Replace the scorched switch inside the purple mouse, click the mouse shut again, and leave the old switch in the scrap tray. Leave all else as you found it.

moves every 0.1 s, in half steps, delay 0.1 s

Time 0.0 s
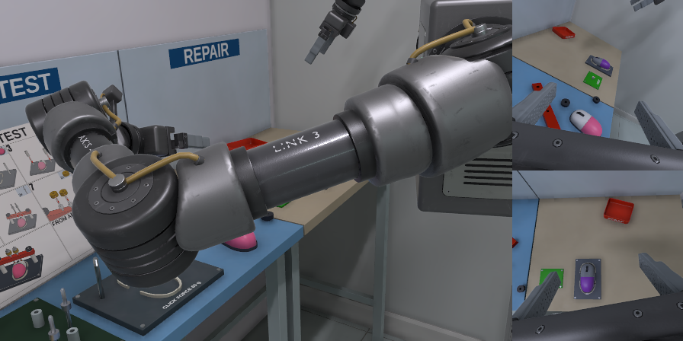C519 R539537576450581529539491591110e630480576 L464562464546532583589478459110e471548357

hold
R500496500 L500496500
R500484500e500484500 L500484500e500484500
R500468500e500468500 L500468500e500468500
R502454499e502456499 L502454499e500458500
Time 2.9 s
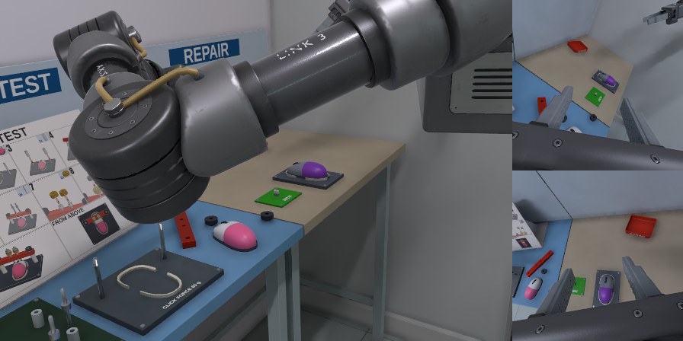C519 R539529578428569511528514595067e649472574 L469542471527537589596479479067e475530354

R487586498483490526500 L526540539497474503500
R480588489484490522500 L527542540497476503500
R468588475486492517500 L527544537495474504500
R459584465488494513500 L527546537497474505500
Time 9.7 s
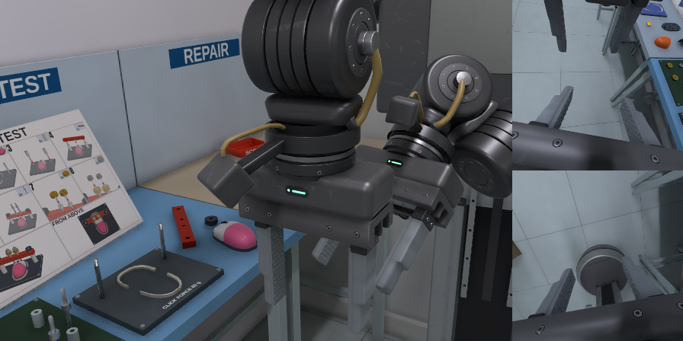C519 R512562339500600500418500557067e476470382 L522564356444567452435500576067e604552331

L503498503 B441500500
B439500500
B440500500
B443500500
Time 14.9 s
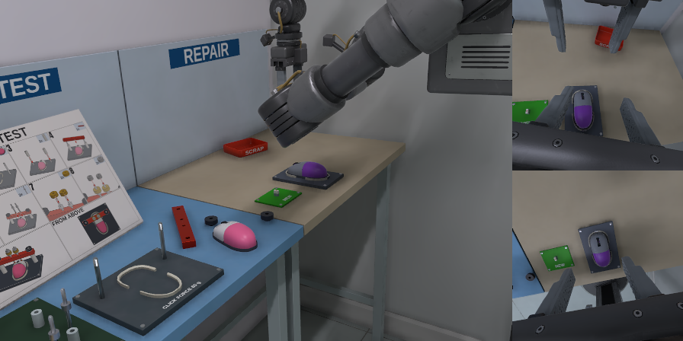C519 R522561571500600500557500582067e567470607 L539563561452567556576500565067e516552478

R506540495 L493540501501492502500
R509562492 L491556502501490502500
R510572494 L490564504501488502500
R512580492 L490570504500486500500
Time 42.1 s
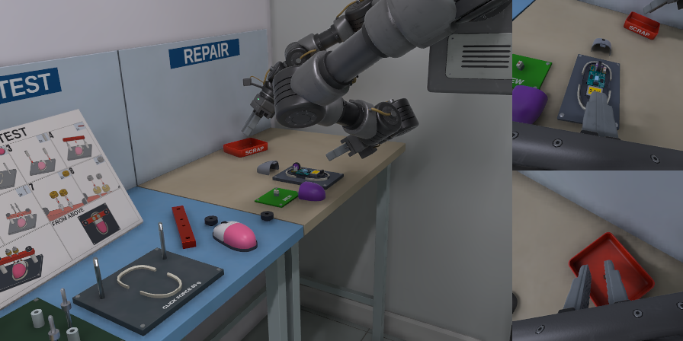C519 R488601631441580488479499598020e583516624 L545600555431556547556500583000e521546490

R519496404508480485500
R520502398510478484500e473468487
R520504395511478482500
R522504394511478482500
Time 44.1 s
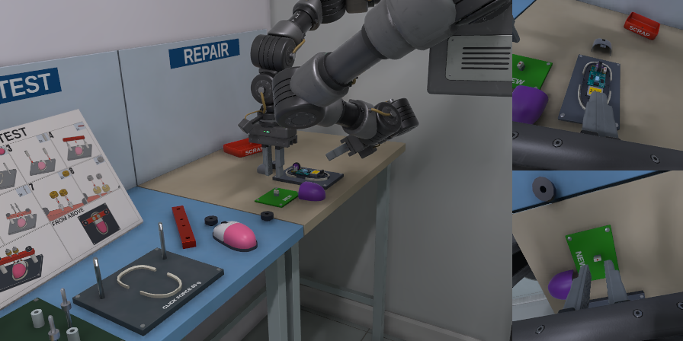C519 R508603532500600500417500556020e545500569 L545600555431556547556500583000e520547490

hold
R498518501
R500538500
R500544500
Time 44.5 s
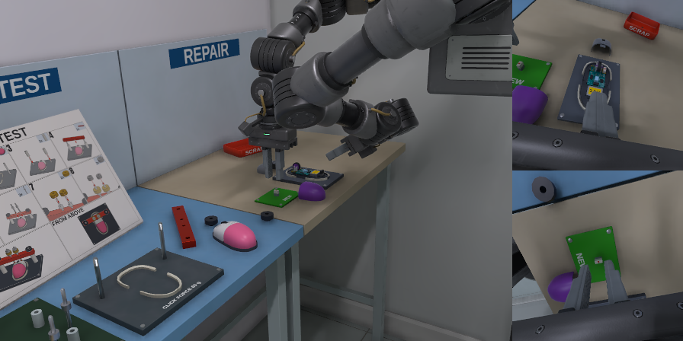C519 R508605532500600500417501556020e545501568 L545600555431556547556500583000e520547490

R498540501
R499530498501500502500
R500520497
R500508500
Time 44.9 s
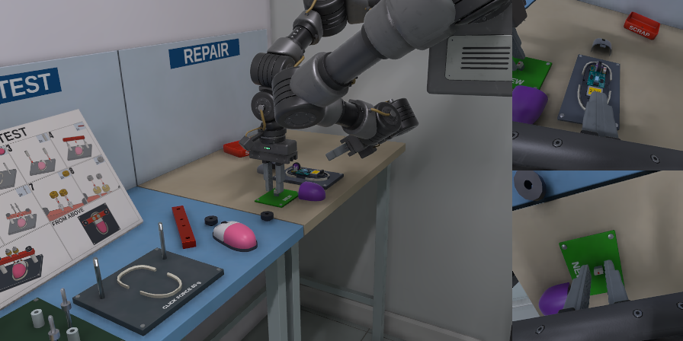C519 R508613531500600500417500556020e545508566 L545600555431556547556500583000e520547490

hold
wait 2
R500500500500500500480
hold
hold
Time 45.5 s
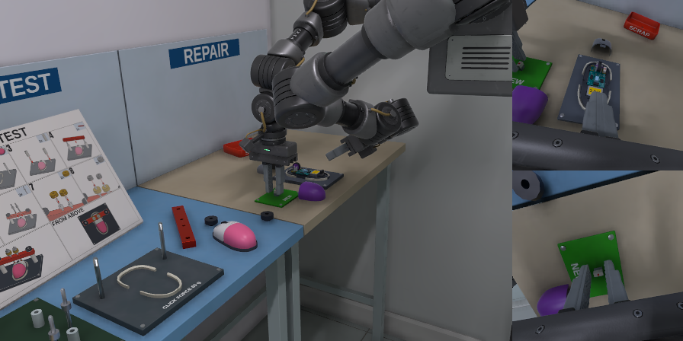C519 R508614532500600500417500556020e545509566 L545600555431556547556500583000e520547490

hold
hold
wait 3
R501478502
R503458503
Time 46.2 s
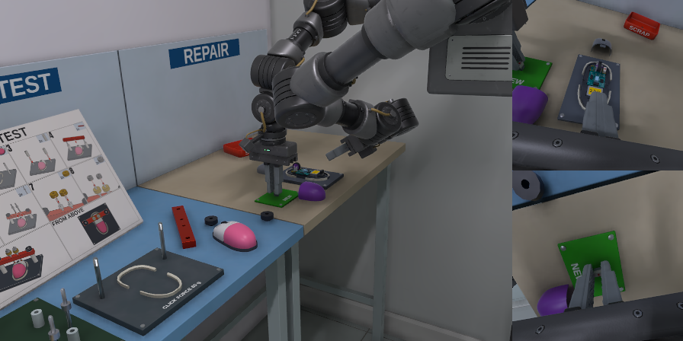C519 R508614532500600500417500556011e545509566 L545600555431556547556500583000e520547490

R506450516e502470530
R515456532e508470546
R525472563
R535490586
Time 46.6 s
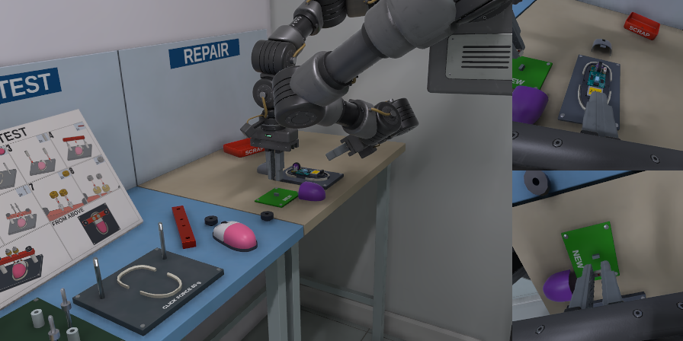C519 R509604535499600500417499556011e546502572 L545600555431556547556500583000e521546490

R540498598
R541498599
R537502585
R529508570
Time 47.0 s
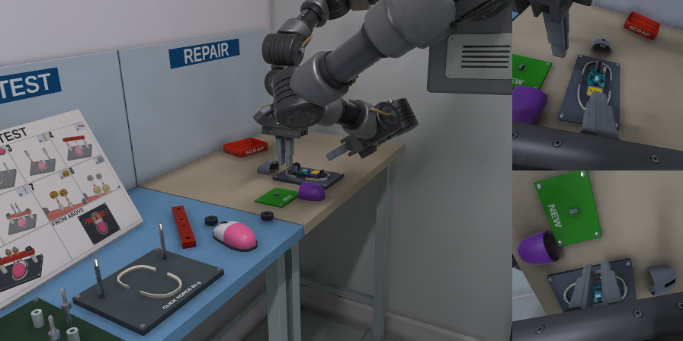C519 R517603554499600500417500556011e552499591 L545600555431556547556500583000e521546490

R518516542
R508524522
R504530507
R501530502
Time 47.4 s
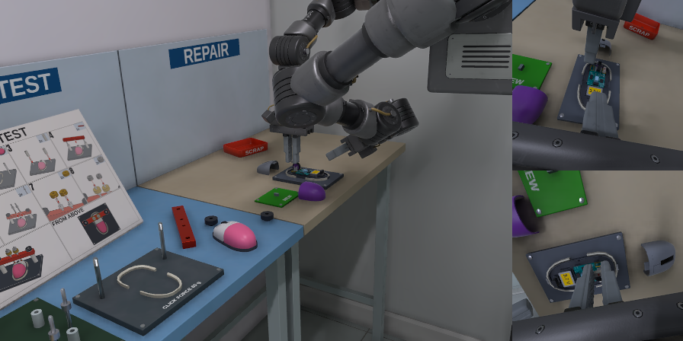C519 R522606565500600500417500556011e557500599 L545600555431556547556500583000e521546490

R499518498
hold
hold
hold
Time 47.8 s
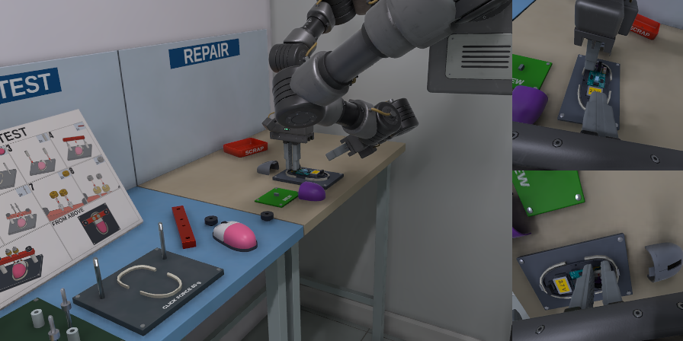C519 R522610565500600500417500556011e557503598 L545600555431556547556500583000e521546490

R500504500
R500508500
R502510499
R500506500
R500504500
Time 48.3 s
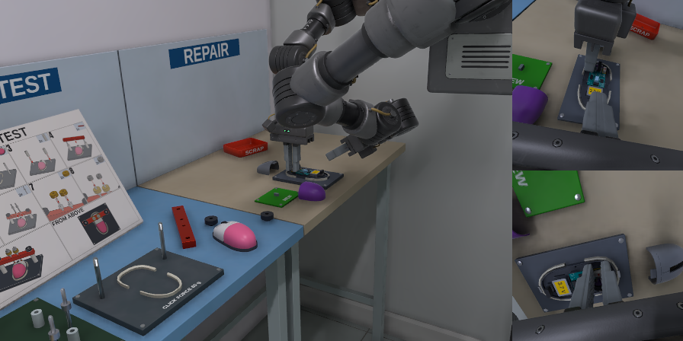C519 R522612565500600500417500556011e557504598 L545600555431556547556500583000e521546490

hold
hold
hold
R501506502
R501512502
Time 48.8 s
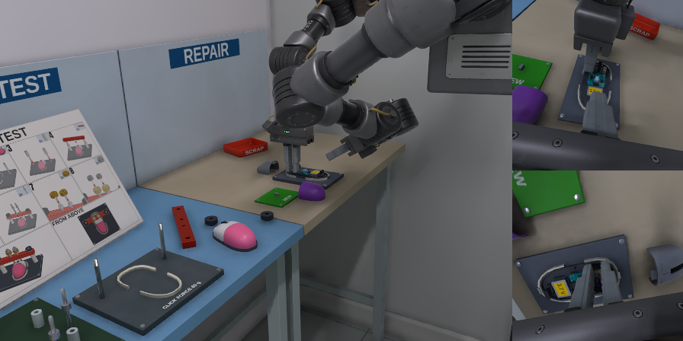C519 R521612565500600500417500556011e557504598 L545600555431556547556500583000e521546490

R501516502
R501522502
R501528502
R501532502499500498500
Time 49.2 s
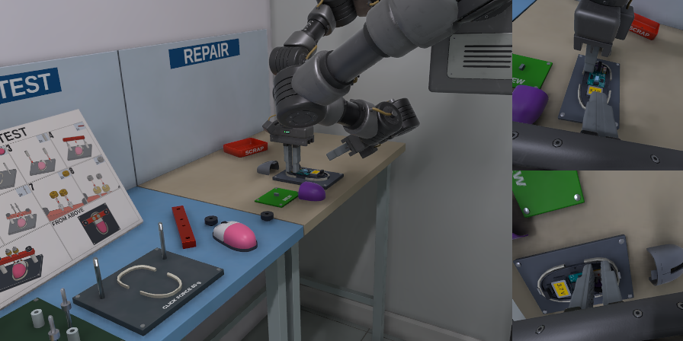C519 R521612565500600501417499556012e556505598 L545600555431555547556500583000e521546490

R501532502
hold
hold
R501512502
R501500502
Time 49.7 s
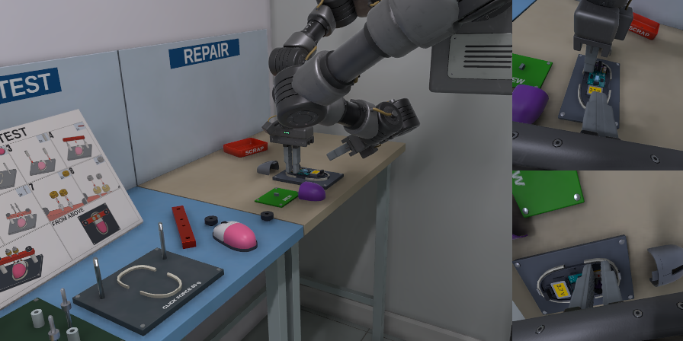C519 R521613565500600501417500556012e556505597 L545600555431555547556500583000e521546490

R501496502
hold
hold
hold
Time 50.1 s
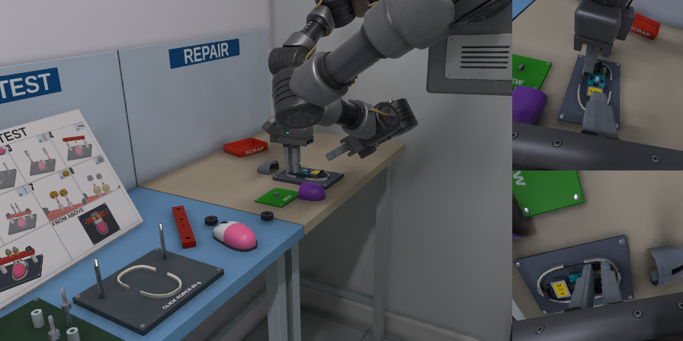C519 R521612565500600500417500556011e557505598 L545600555431556547556500583000e521547490

R500500500
hold
hold
R502492499
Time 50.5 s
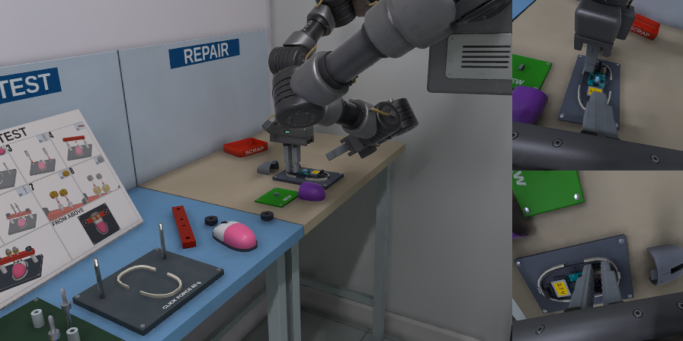C519 R522612565500600500417500556011e557505598 L545600555431556547556500583000e521546490

R503486500
R501488502
hold
hold
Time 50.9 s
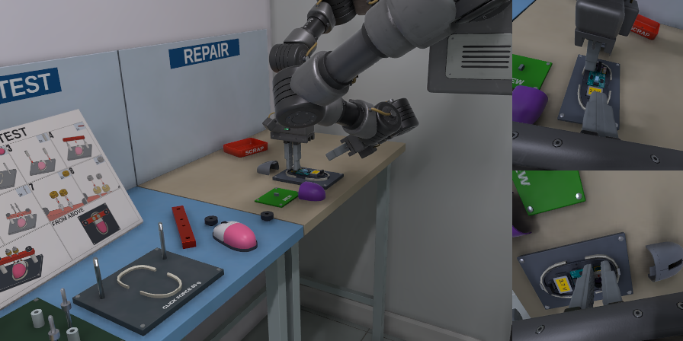C519 R522610565500600500417500556011e557503599 L545600555431556547556500583000e521546490

hold
R499506498
R502512499
R502514499
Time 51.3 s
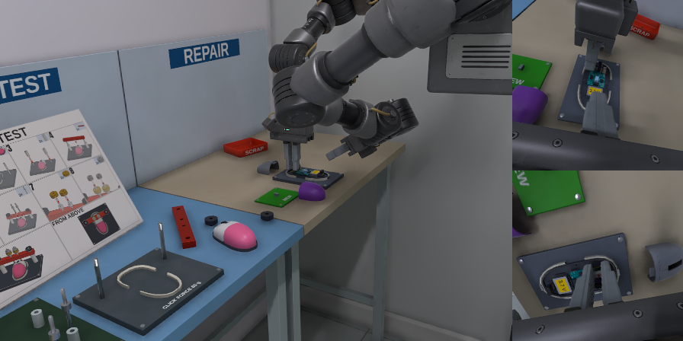C519 R522611565500600500417500556011e557503599 L545600555431556547556500583000e521546490

R500510500
hold
hold
R501506502
R501510502
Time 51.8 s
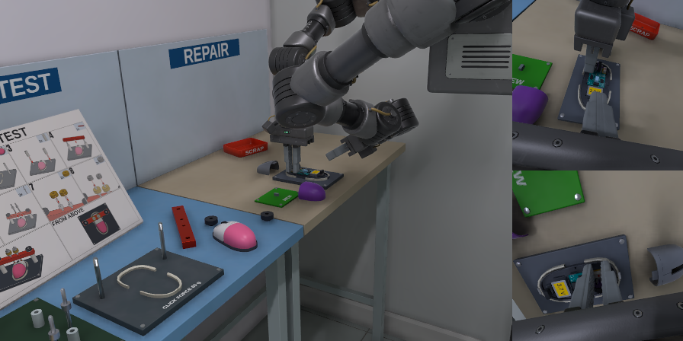C519 R522612565500600500417500556011e557505598 L545600555431556547556500583000e521546490

hold
hold
R501504502
R501500502
R501498502
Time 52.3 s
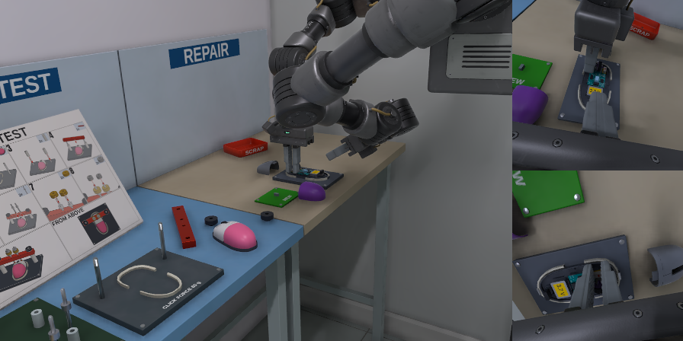C519 R521613565500600500417500556011e557505598 L545600555431556547556500583000e521546490

hold
hold
R500498500500500500510 L500500500500500500540
R500498500502500499509 L500500500500500500540
L500500500500500500540
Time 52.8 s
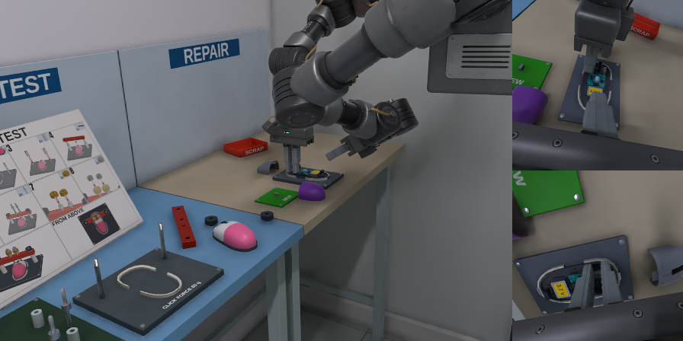C519 R521613565500600500417500556011e557505598 L545600555431556547556500583000e521546490

R501498502500500500500 L502500499500500500540
L502500499500500500540
L501500502500500500537
hold
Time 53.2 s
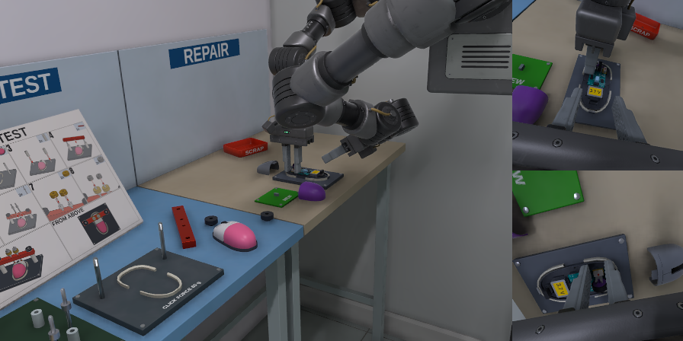C519 R522612565500600500417500556020e557505598 L545600555431556547556500583050e521546490

hold
hold
hold
R502488499 L498498501
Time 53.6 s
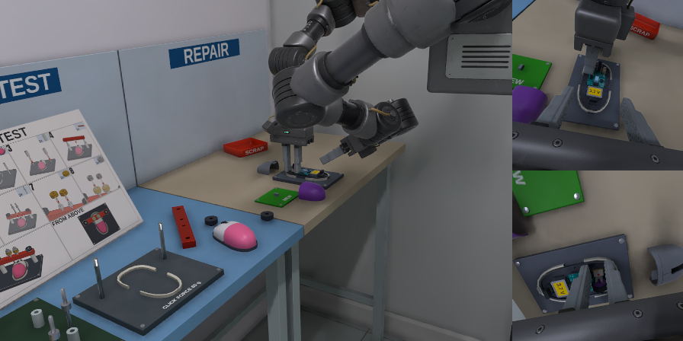C519 R522612565500600500417500556020e557505598 L545600555431556547556500583066e521547490

R502468499 L493498504
R498452504500502500500 L488496508
R496450511500506503500 L488496508
R490458525498514504500 L487498506
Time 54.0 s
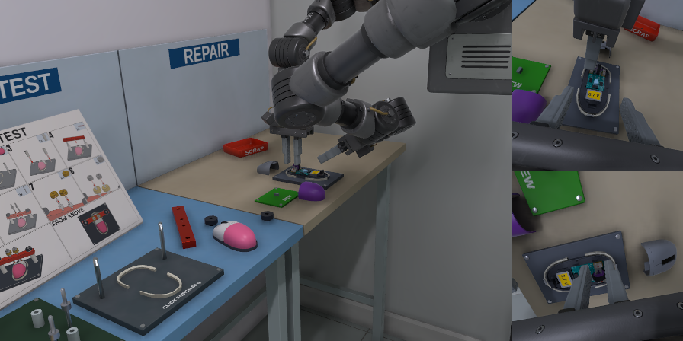C519 R521605566500600500418500557020e557501600 L543599556432556547556500583066e520547489

R481476543497524508500 L488498508
R475488556496532511500 L487498509499500498500
R476492561495534512500 L487498509
R476492561495534512500e528496539 L478500514497500497500
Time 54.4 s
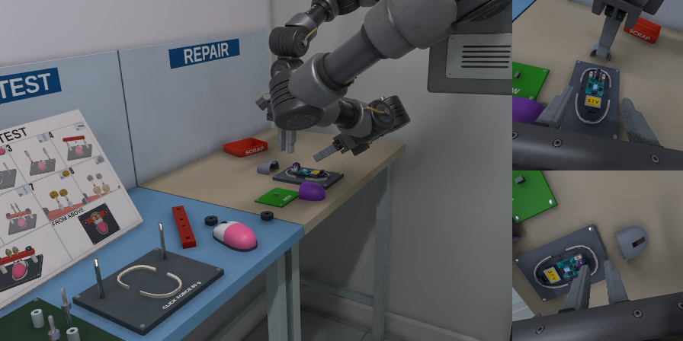C519 R517600575493600498430496571020e562497606 L540599558432557546556500583066e519547488

R475490559495534512500 L466498525496500495500
R475490559495532512500 L446500536494500490500
R475492559495532512500 L429500549491500487500
R476492561496534511500 L417502557490500485500
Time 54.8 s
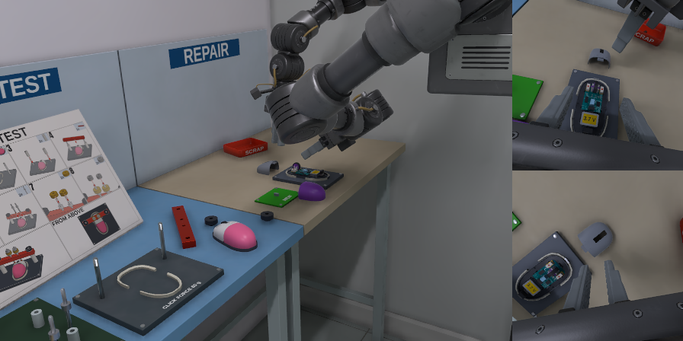C519 R512598588484599497450494586020e568497614 L531599564435562544556500583066e519552482

R476492561498534513500 L414500559490500482500
R476492561496534514500 L414500556490502482500
R476490561495532512500 L417502554490502485500
R474490562495532512500 L430502548491500487500
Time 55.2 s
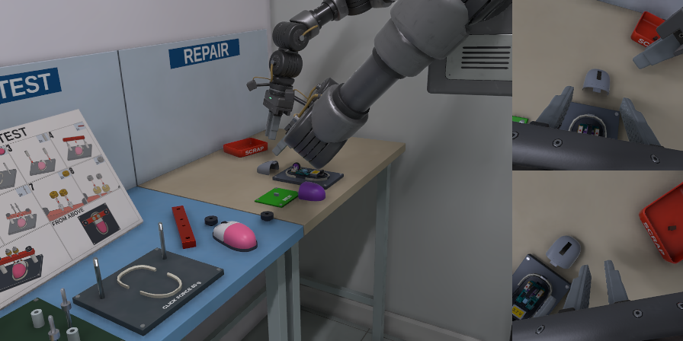C519 R507597601474597499474494596020e574499620 L513599576444573538556500583066e528563479

R476492561495534512500 L448500537494500490500
R476492561496534511500 L470500523496500493500e519490528
R475488559498534513500 L488498511
R476488561496532514500
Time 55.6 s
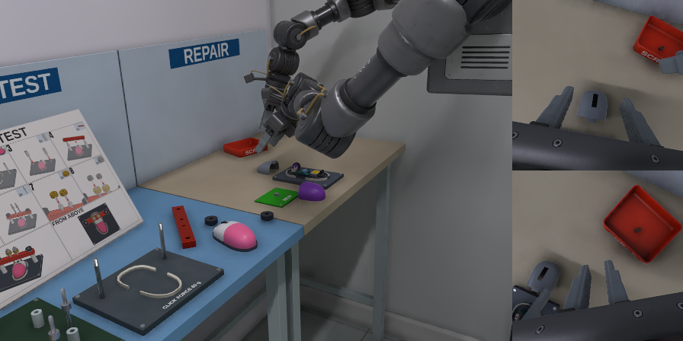C519 R501595614467594503499496600020e578500623 L503600583449579534556500583066e534562486

R477490559495532512500
R479492552496528511500
R484494540498522507500
R490496525500514506500
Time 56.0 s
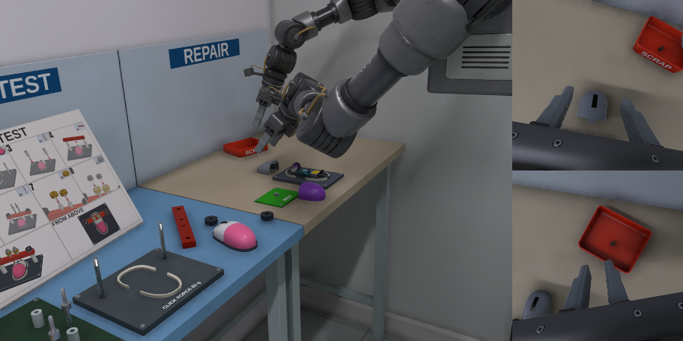C519 R497593626460591509520500598020e580503625 L503600583449579535556500583066e534562487

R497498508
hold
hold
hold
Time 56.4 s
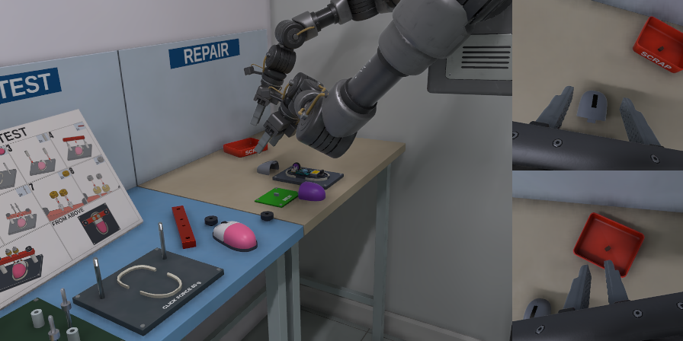C519 R496593628459591510525500597020e581503625 L503599583449579535556500583066e534562487

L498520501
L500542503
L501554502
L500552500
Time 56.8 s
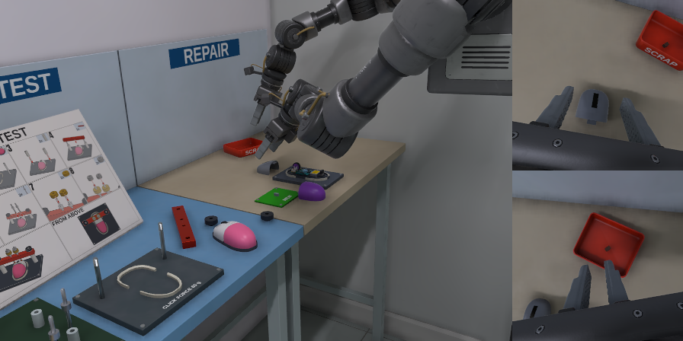C519 R496593628459591510525500597020e581503625 L503605584449579535556500583066e535562487

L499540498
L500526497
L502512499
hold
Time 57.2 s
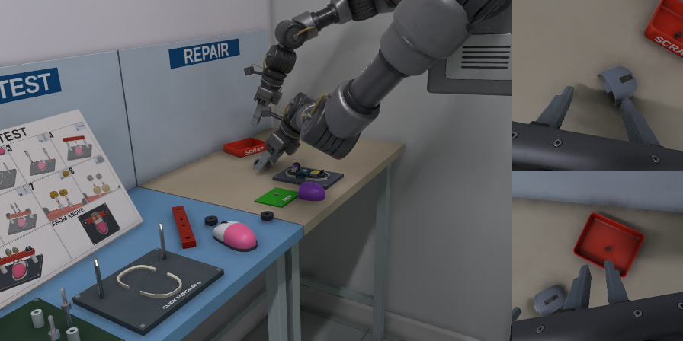C519 R496593628459591510525500597020e581503625 L503613584449579535556500583066e536562487

L500500500
hold
L499496498
L500478500
L500458500500502500500
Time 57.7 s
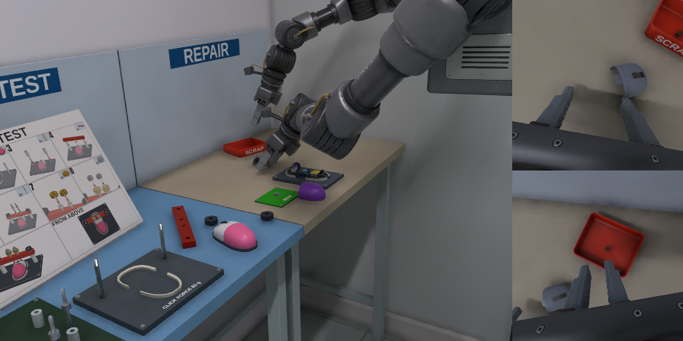C519 R496593628459591510525500597020e581503625 L503612584449579535556500583066e536563487

L500450503500506500500
L497454505503510500500
L498470513505520503500
L496488517507528505500
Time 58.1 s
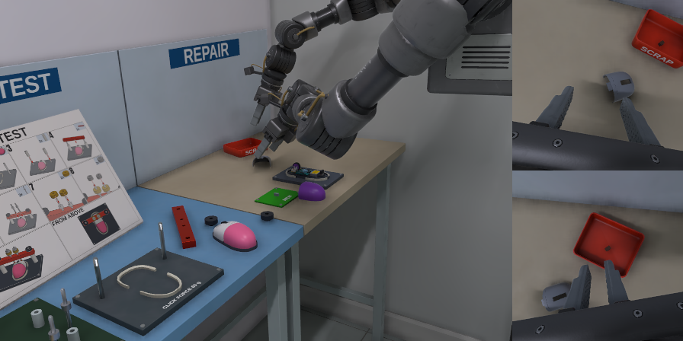C519 R496593628459591510525500597020e581503625 L503603585451578539561499579066e534562486

L497498518508532503500e497512481
L497498518508532503500e500512482
L497498518508532503500
L497498518508534503500
